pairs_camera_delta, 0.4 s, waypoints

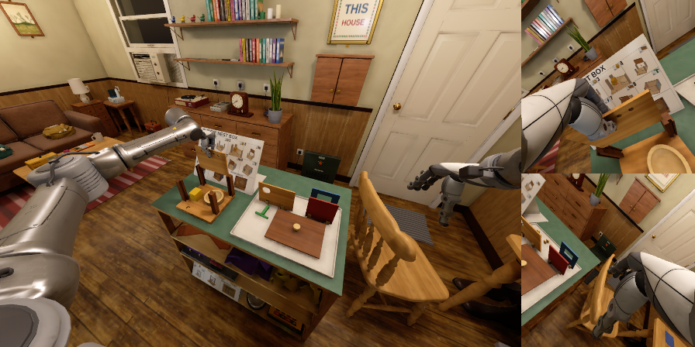R 432 73 452, 0 80 61, 20 -59 78, 104, tips 9 -10 133, 25 112 135, 7 113 135, -11 113 131. L -240 -96 838, 1 77 63, -36 59 -72, 0, tips 17 -38 134, 19 -54 134, 7 -49 67, -11 -47 60. Base. Head 11 37. Camera 678, 0 -79 -61

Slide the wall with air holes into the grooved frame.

R: position x=+0 y=+0 z=+0 rotation rx=+0.1 ry=+0.0 rz=+0.0 | L: position x=+1 y=+52 z=+39 thumb thumb_x=+3 thumb_y=-26 thumb_z=-10 index index_x=+4 index_y=+23 index_z=-12 middle middle_x=+0 middle_y=+0 middle_z=+0 ring ring_x=+0 ring_y=+1 ring_z=+0 | base forward=+0 left=+0 turn_left=+0.0 | head pan=-0.1 tilt=+0.1
